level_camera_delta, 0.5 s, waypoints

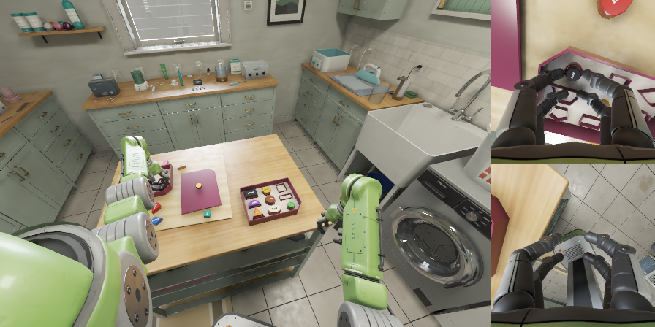R 302 656 297, 0 100 0, 75 0 -66, 34, tips 18 -25 147, 18 25 147, -18 24 146, -18 -25 146. L -438 704 567, 5 100 3, -87 6 -50, 26, tips 18 21 147, 18 -21 147, -18 -15 144, -18 13 144. Base. Head 15 45. Camera 743, -1 71 71, 100 2 0

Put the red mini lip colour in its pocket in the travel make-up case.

R500500500500500500501t500500500i500500500m500500500r500500500 L498461493500506500501t500500500i500500500m500494503r500508503 B500500500
